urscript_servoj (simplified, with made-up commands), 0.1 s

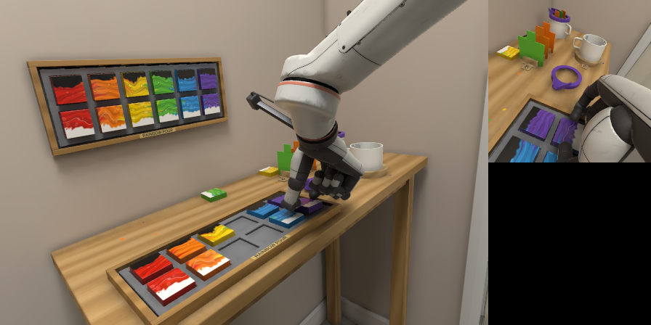R joints -11 -15 136 -61 55 106, 507 -27 22, 31 15 -94, 28 -96 -6, 26, tips 24 33 155, 24 97 157, 9 64 89, -15 61 80, -31 59 72. Torso joints 326. Base. Camera 44 326 280, 87 -42 -26, -45 -89 -10
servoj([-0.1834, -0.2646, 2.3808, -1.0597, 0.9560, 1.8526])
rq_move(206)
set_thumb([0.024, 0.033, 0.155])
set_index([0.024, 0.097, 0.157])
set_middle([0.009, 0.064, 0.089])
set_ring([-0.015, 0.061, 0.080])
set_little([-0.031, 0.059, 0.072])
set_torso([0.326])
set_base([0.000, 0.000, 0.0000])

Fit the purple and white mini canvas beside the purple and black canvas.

servoj([-0.1845, -0.2583, 2.3896, -1.0847, 0.9338, 1.8966])
rq_move(234)
set_thumb([0.024, 0.039, 0.153])
set_index([0.025, 0.091, 0.155])
set_ring([-0.015, 0.060, 0.080])
